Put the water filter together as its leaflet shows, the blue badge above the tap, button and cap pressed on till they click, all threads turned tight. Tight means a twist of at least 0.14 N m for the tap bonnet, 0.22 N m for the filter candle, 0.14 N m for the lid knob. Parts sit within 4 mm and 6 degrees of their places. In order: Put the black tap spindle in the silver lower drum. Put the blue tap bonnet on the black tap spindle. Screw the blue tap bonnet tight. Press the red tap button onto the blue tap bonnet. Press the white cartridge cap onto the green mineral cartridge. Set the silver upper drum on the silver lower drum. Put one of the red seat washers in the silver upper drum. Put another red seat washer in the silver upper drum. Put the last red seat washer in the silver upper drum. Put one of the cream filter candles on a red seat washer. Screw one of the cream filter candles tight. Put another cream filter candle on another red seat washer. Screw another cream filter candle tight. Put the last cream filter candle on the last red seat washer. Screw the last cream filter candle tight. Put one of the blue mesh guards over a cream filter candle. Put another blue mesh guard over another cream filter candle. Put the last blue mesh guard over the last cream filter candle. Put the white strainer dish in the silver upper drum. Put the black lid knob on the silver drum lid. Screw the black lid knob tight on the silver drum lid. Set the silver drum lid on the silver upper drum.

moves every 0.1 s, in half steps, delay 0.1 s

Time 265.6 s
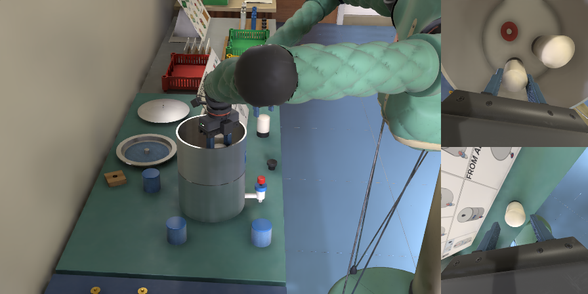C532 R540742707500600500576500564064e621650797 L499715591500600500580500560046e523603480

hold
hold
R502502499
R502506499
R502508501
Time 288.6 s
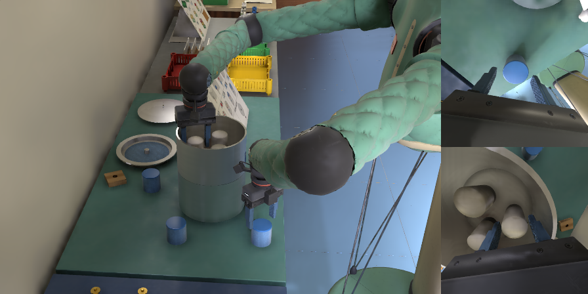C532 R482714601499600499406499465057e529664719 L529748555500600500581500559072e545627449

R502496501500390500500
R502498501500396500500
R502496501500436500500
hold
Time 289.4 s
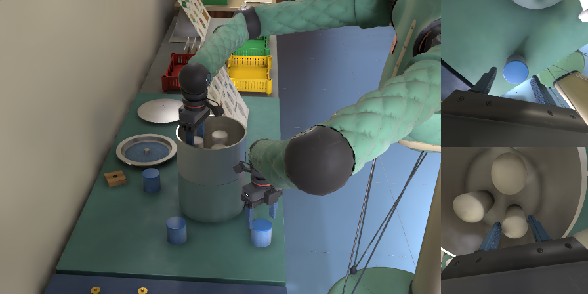C532 R482714601499600499461499408056e527658720 L529748555500600500581500559072e545627449

hold
R501498502500508500500
R501498502500546500500
R501500502500588500500
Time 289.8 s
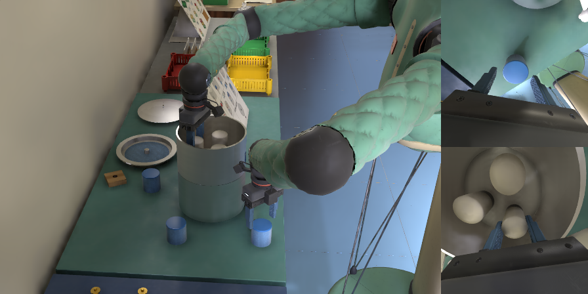C532 R482714601499600499455499411046e527658720 L529748555500600500581500559072e545627449

R501500502500608500500
R502500501500610500500
R502500501498610501500
R502500501498610501500
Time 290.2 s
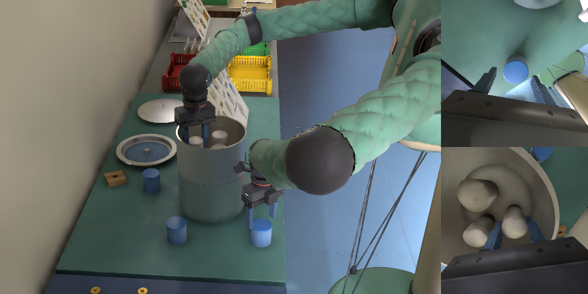C532 R482714601499600500409499459046e528663719 L529748555500600500581500559072e545627449

R502500501498612501500
R502500501498612501500e510546484
R502500501498612501500
R502500501499612502500
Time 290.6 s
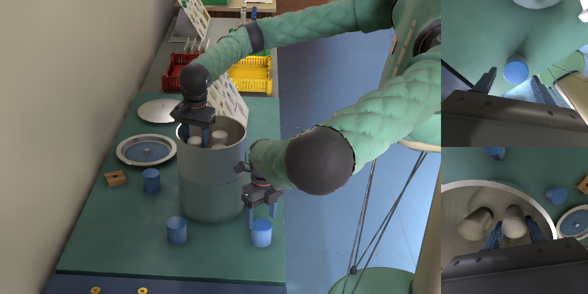C532 R482714601499600500408499538046e530671717 L529748555500600500581500559072e545627449

R502500501499610502500
R502500501499614502500
R502500501499612502500
R502500501499612502500e516550476
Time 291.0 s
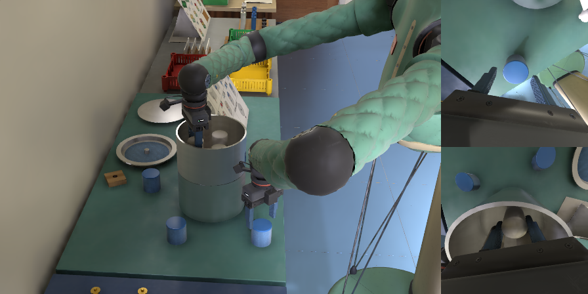C532 R482714601500600500476500597046e532679715 L529748555500600500581500559072e545627449

R502500501499612502500
R502500501499612502500
R502500499499614502500
R502500499498612501500
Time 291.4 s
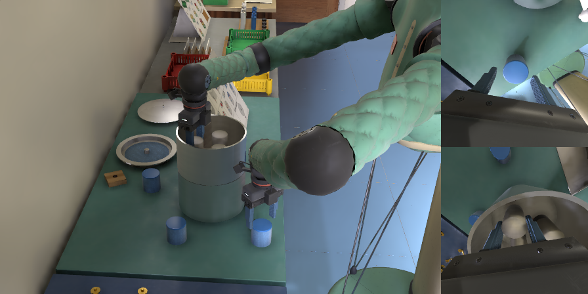C532 R482715601500600501555500583046e536688711 L529748555500600500581500559072e545627449

R502500499498610501500e523556464
R504500501498610501500
R504498501498610501500
R504498501498604501500
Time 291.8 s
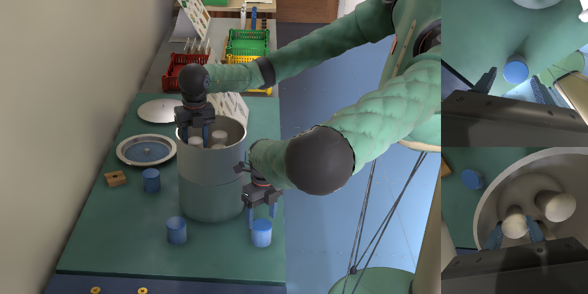C532 R482715601500600501596500527046e541699705 L529748555500600500581500559072e545627449

R504496499498566501500
R502496499498526501500
R502496501
hold
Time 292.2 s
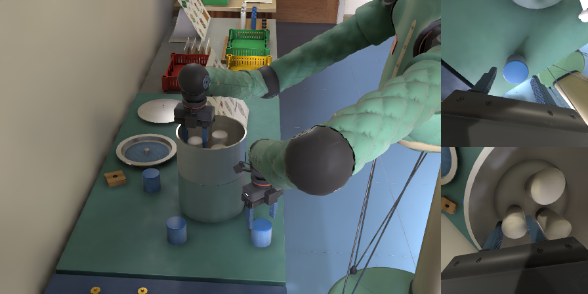C532 R482715601500600500597500477046e544706700 L529748555500600500581500559072e545627449

R502496501498500501511
hold
hold
hold
R502498501500492500500
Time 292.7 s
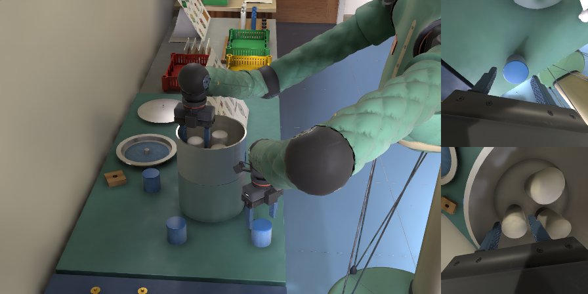C532 R482714601500600500597500477057e544706700 L529748555500600500581500559072e545627449

R502498501500454500500
R501498502500412500500
R501496504500394500500e475452526
R503496503500392500500
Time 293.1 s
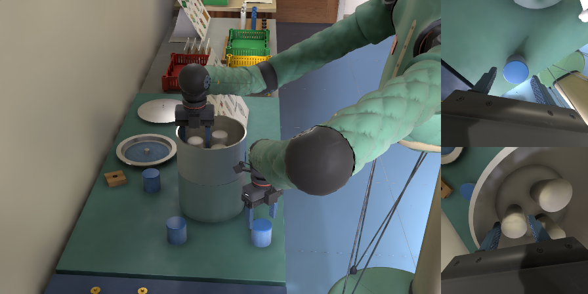C532 R482715601500600500599500511057e542701704 L529748555500600500581500559072e545627449

R502496501500390500500
R501496502500390500500
R502496501500392500500
R503498503500390500500
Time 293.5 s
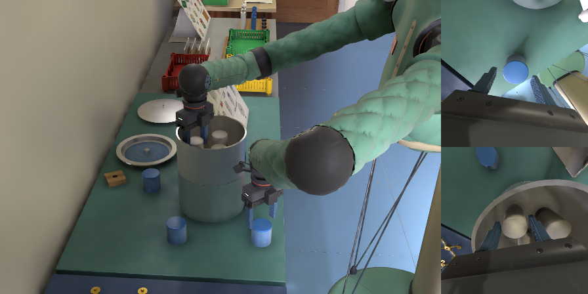C532 R482715601499600501560500580057e537690710 L529748555500600500581500559072e545627449

R502496501500390500500
R502496501500390500500
R502496501500390500500e488466508
R501496502499388498500
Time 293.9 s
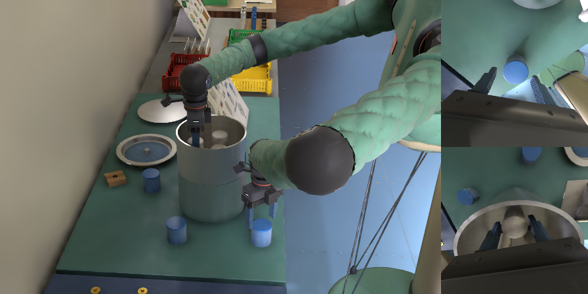C532 R482715601499600501483499599057e533680714 L529748555500600500581500559072e545627449

R502496501499390498500
R502498501500392500500
R502496501498390501500
R502496501500390500500
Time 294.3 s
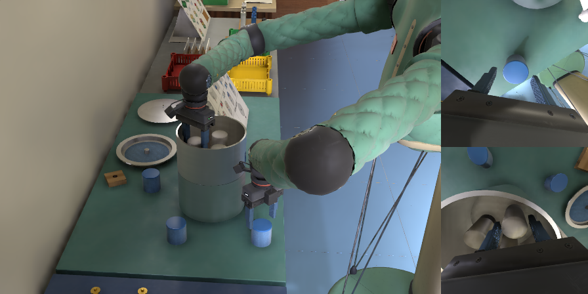C532 R482715601499600500416499554057e531672717 L529748555500600500581500559072e545627449

R503496503500390500500
R502496501500392500500
R501496502500388500500
R502498501500388500500e489478493
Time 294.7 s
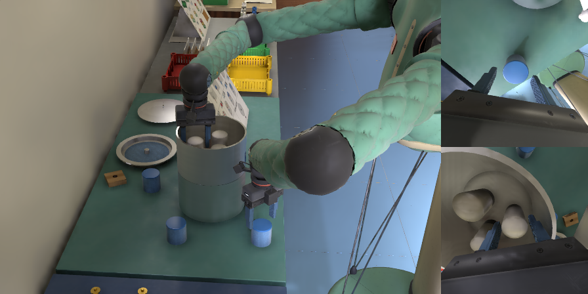C532 R482715601499600499403499475057e529664719 L529748555500600500581500559072e545627449

R502498501500390500500
R502496501500398500500
R502494501500436500500
R502498501500474500500
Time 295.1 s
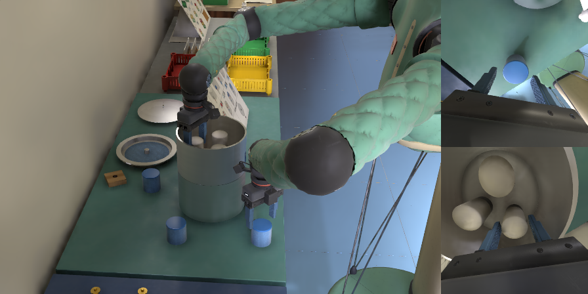C532 R482715601499600499450499413057e527658720 L529748555500600500581500559072e545627449

hold
R502496501500500500479
R502496501
hold
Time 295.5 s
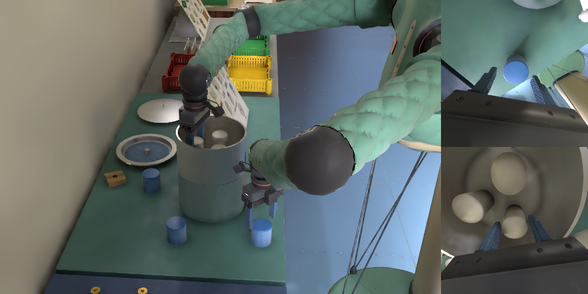C532 R482715601499600499461499408057e527657720 L529748555500600500581500559072e545627449

hold
R502496501500508500500
R502498501500544500500
R502498501500584500500
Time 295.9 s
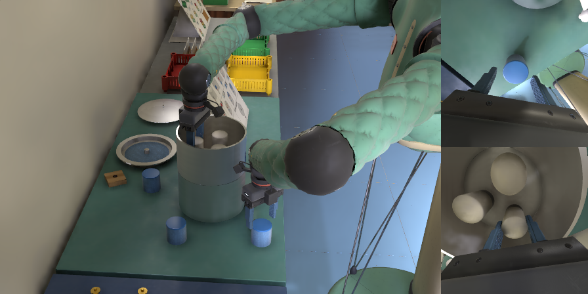C532 R482715601499600499459499409046e527658720 L529748555500600500581500559072e545627449

R502500501500602500500
R502500501498608501500
R502500501498608501500e509542489
R502500501498606501500
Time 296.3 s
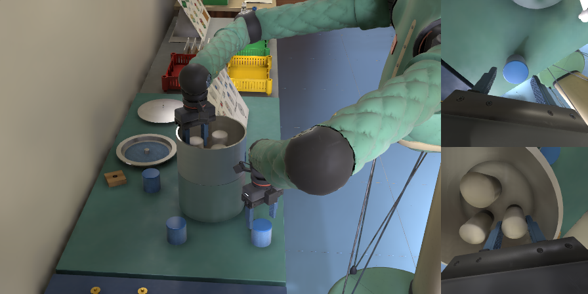C532 R482715601499600500410499457046e528662719 L529748555500600500581500559072e545627449

R502500501498608501500
R502500501498604501500
R502500501498606501500
R502500501498608501500
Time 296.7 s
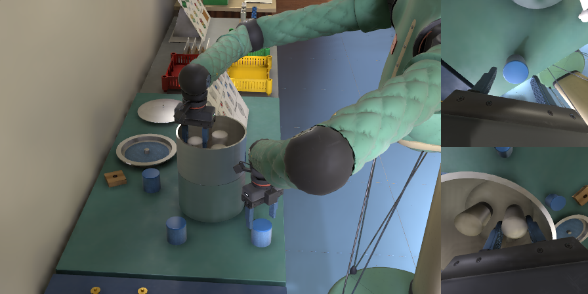C532 R482715601499600500406499533046e530670717 L529748555500600500581500559072e545627449

R502500501499606502500
R502502501499608502500
R502504501499606502500e515550481
R502506501499604502500
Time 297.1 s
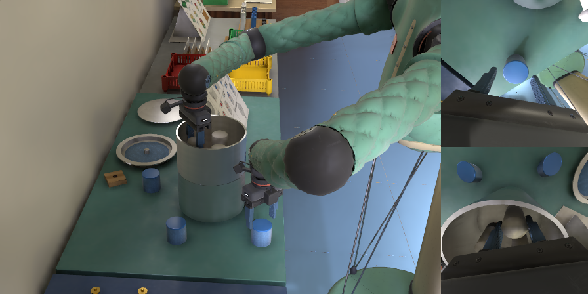C532 R482715601500600500459499591046e532677715 L529748555500600500581500559072e545627449

R502506501499604502500
R502508501499608502500
R502510501498608501500
R502510501498604501500
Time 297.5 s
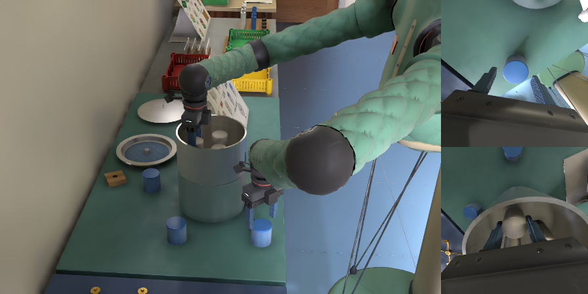C532 R482715601499600501536500593046e535687712 L529748555500600500581500559072e545627449

R502510501498604501500e524558468
R502510501498602501500e522552470
R502510499498588501500e504512493
R502510499498568501500e486470517
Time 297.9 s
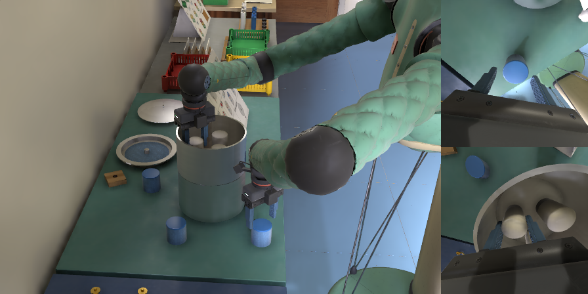C532 R482715601500600501591500542046e539696707 L529748555500600500581500559072e545627449

R502510499498548501500e482456522
R502510501499532502500e486466517
R502510501499518502500e494484508
hold
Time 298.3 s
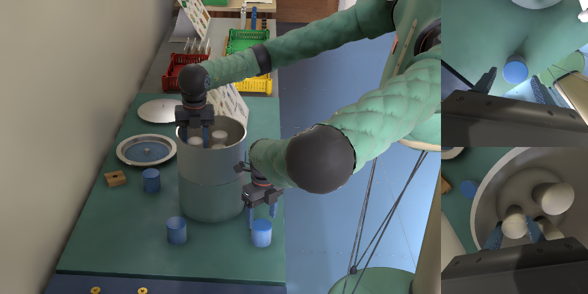C532 R482715601500600500600500506046e536688711 L529748555500600500581500559072e545627449

hold
hold
L502500501
L502504501e499514502
L503508503e499520502
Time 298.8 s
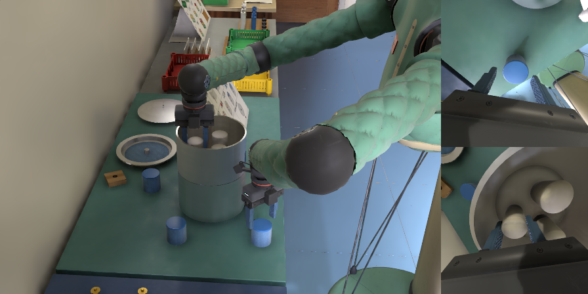C532 R482715601500600500600500502046e536688711 L529748555500600500581500559072e545627449

L503508503e499518502
L502506501e499514502
L502510501e500518500
L502510501e501522502
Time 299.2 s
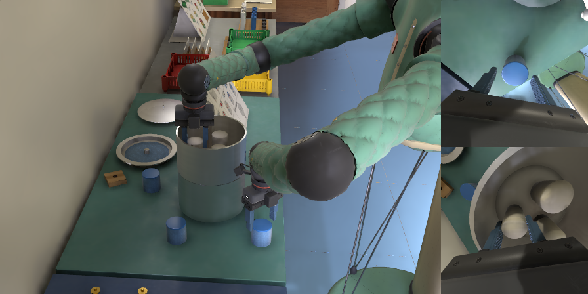C532 R482715601500600500600500502046e536688711 L529750555500600500581500559072e546631448

L501508502e501520502
hold
hold
hold
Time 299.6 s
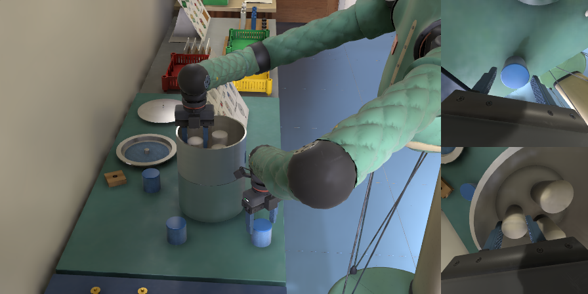C532 R482715601500600500600500502046e536688711 L529753555500600500581500559072e546634448

R502504499 L502512501498500499500
R502498499500500500510 L502524501
R502496501 L502518501
hold
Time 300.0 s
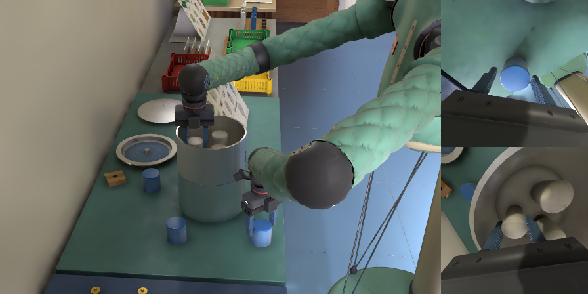C532 R482715601500600500600500501046e536688711 L529755555500600499581500559072e545636449

R504496501
L503496503500500500460
L503496503500500500460
L502498501500500500460
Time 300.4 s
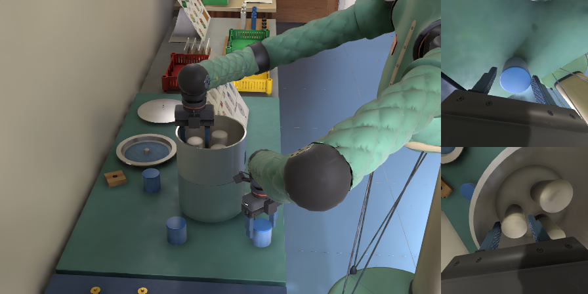C532 R482715601500600500600500501056e536688711 L529756555500600499581500559072e545636449

L502498501500500500460
L502498501500500500490
L502498501500500500490
L502498501500500500490
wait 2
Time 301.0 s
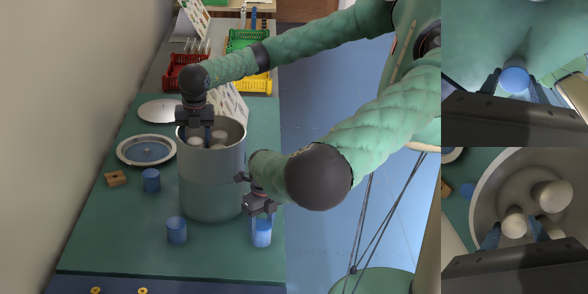C532 R482715601500600500600500501056e536688711 L530756555500600500581500559056e545636449

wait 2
R502466501 L502462501
R501432504e476452503 L501424502
R497414511e467412521 L501390502
R494418527e469398535 L497374505
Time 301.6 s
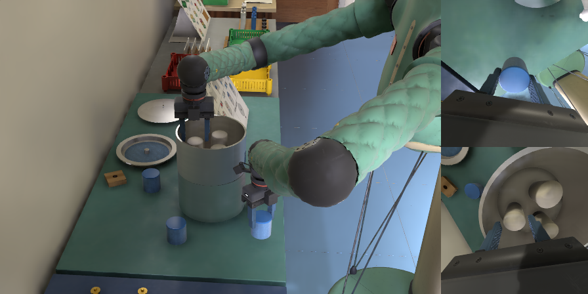C532 R482706601500600500600500502056e534683712 L529746555500600500581500559056e547632447

R484436551e487426541 L488370516
R470454574 L480372525
R458474596 L476370530498500501500
R453490608 L473374533e490442514
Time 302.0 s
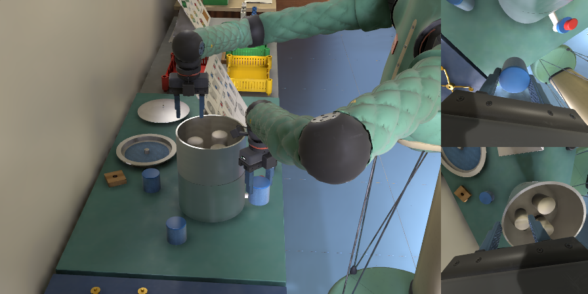C532 R478695611500600500600500501056e531667722 L527721558500600500581500558056e550618444

R451504615 L467374537e484436522
R451518615 L463378545e476440530
R458528611 L456394555e462448547
R463536613499500502500 L446412569e447454566
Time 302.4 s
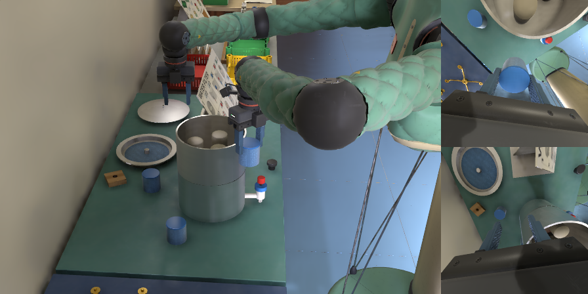C532 R466697637500600500600500502056e538664736 L518692567500600499581501559056e548605448

R471542617 L435454582e432472579
R477544618 L436494584e427496585
R481544617 L447518568e438510573
R486544613 L464524546e455516558
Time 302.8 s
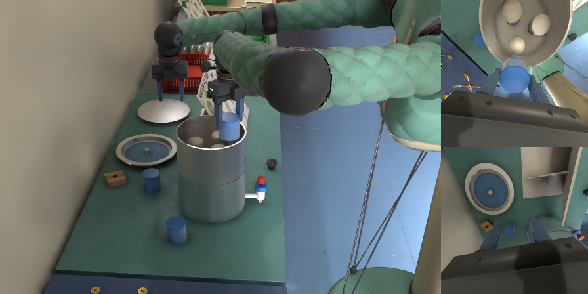C532 R459706662500600499600500502056e548665750 L505685584501600499581500559056e535597464

R487542608 L484516524
R488536600
R492528578
R495520552
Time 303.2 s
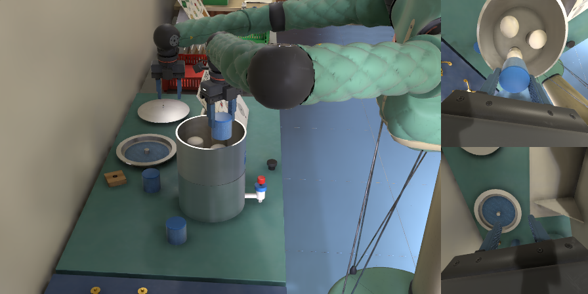C532 R456716685500600499600500502056e558666760 L501688589500600499581501559056e530598470

R496510528
hold
hold
hold
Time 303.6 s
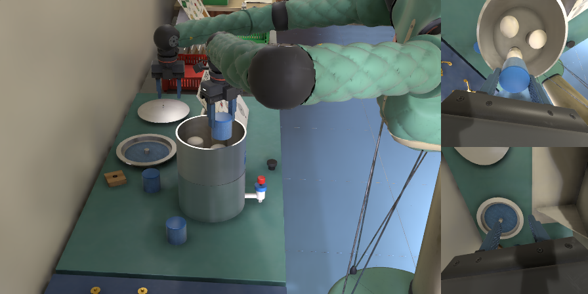C532 R455718691499600499600501501056e561666763 L501688589500600499581501559056e530599470

hold
hold
R502496499
hold
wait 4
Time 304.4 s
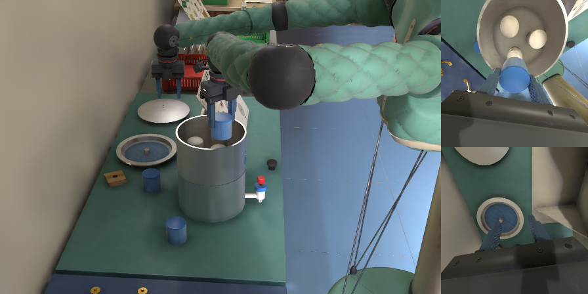C532 R455718691499600500600501502056e561666763 L501688589500600499581501559056e530599470

R503496495 L503498495
hold
R501496496
R501496498
hold
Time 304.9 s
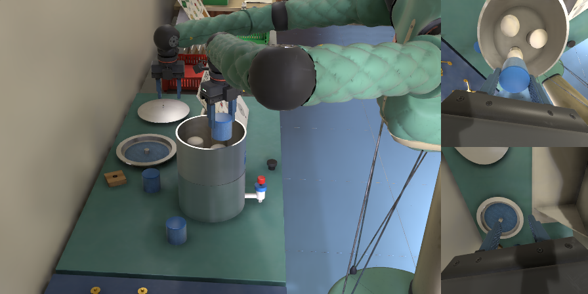C532 R455718690499600500600501502056e560666762 L501688588500600499581501559056e530599470

hold
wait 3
L495520506502500501500
L489544512
L490548509
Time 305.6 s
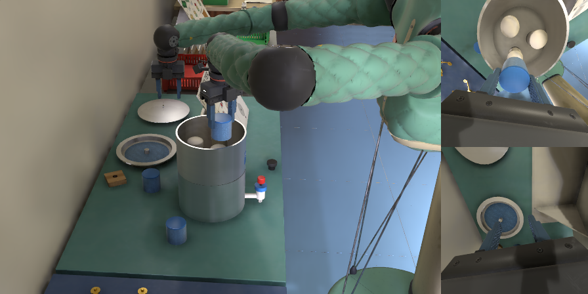C532 R455718690499600500600501502056e560666762 L501690589500600500581500559056e530600470

L495544506e484526515
L501542502e486524515
L504544499e487526512
L504546499
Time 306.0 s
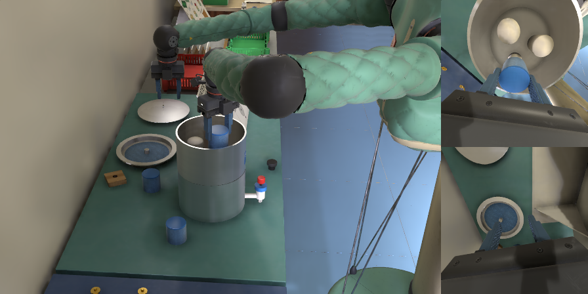C532 R455718690499600500600501502056e560666762 L499699590500600500581500559056e527605473

L502546499
L502538499
L501524498
L503512497
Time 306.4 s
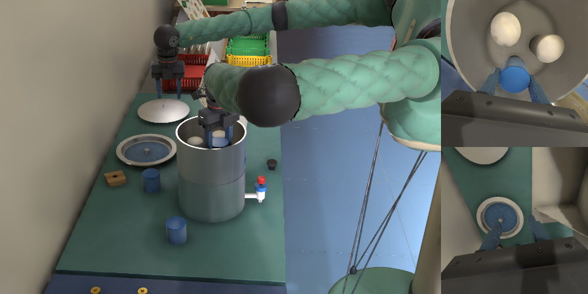C532 R455718690499600500600501502056e560666762 L499710591500600500581500559056e525610475

hold
hold
L502498499500500500511
hold
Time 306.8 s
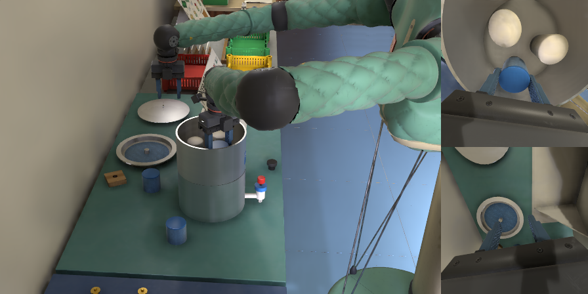C532 R455718690499600500600501502056e560666762 L499712590499600500581500559056e525611475

hold
hold
hold
hold
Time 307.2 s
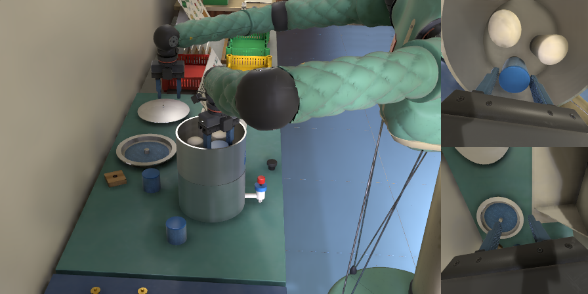C532 R455718690499600500600501502056e560666762 L499712591500600500581500559067e525612475

L503492497
L501464498
L498434494e506472498
L487414477502496499500e519462480
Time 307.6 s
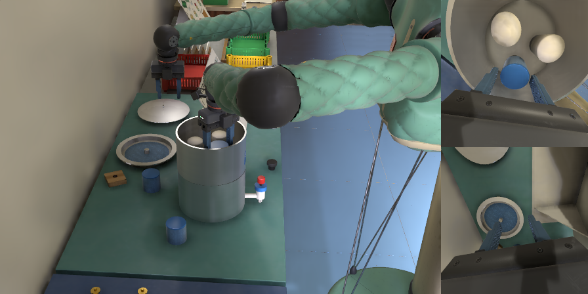C532 R455718690499600500600501502056e560666762 L499707590499600500581500559067e525610474

L471414452502492499500e531466464
L453438422500488500500e539486449
L444472404500488500503e539504449
L438498398499488498500e536514452
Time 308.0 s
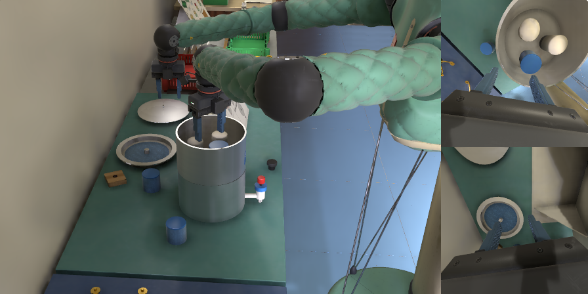C532 R455718690499600499600501501056e560666762 L492693579500600501577500564067e533603465

L434518401500488500505e528522462
L444554425500488500500e507538483
L453584447498488501500e489548503
L460604472498488501500e472556523
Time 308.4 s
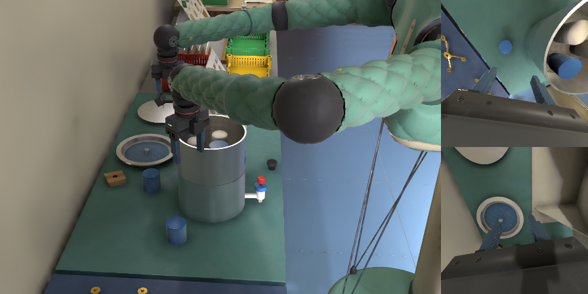C532 R455718690499600500600501501056e560666762 L479698561500600501572499570072e540606456

L465614490500488500500e464560534
L472618496500488500500e460560541
Re490508488 L476616497499490502500e464564538
L487610500499494502500e467562537
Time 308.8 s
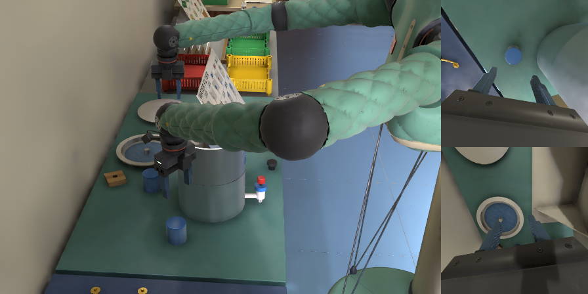C532 R455718690499600500600501502056e560666762 L471722557501600501565499576072e536617459

L498600501e474560533
L502578501e481550527
L502558501e484540524
L502528501e487524519
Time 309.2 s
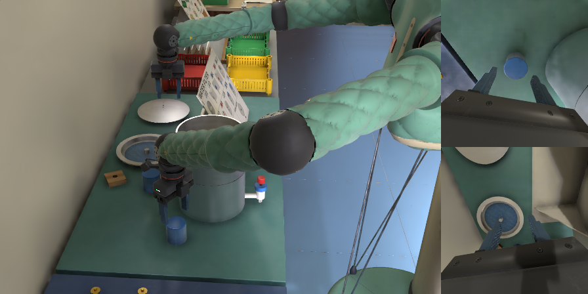C532 R455718690499600500600501502056e561666762 L469746557501600500563499578072e532628464

Le488512516
hold
hold
hold
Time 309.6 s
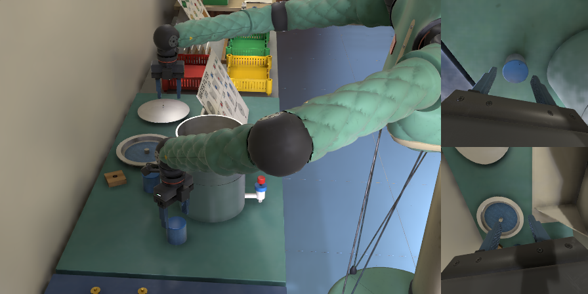C532 R455718690499600500600501502056e560666762 L469748557501600500563500578072e531630465

L502498499
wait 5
L502498501
hold
hold
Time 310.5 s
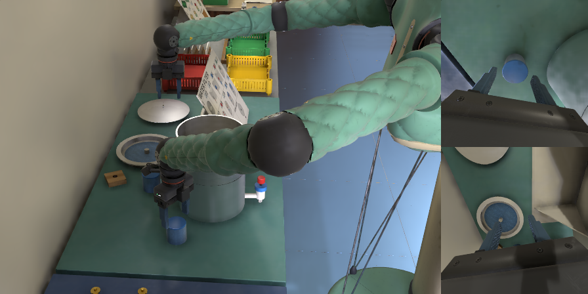C532 R455718690499600500600501502056e560666762 L469748557500600500563500577072e531630465

L502496499
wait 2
L500502500
L500506500501498502500
L500508500
L502508499
